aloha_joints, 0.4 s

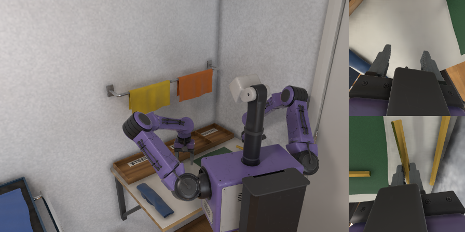R joints 141 14 9 100 -19 -50 1, 528 -274 44, 5 -8 -100, 55 -83 10, 14. L joints 140 32 43 115 -35 -74 52, 442 140 111, 1 0 -100, -42 -91 -1, 65. Torso joints 678. Base. Camera -752 485 1001, 87 -22 -45, -26 -97 -3
[2.447, 0.551, 0.742, 2.002, -0.607, -1.293, 0.913, 0.69, 2.458, 0.248, 0.154, 1.748, -0.333, -0.871, 0.021, 0.15, 0.678, 0.000, 0.000, 0.000]

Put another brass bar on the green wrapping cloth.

[2.448, 0.552, 0.742, 2.003, -0.608, -1.293, 0.914, 0.69, 2.488, 0.244, 0.243, 1.832, -0.425, -0.833, -0.128, 0.00, 0.678, 0.000, 0.000, 0.000]
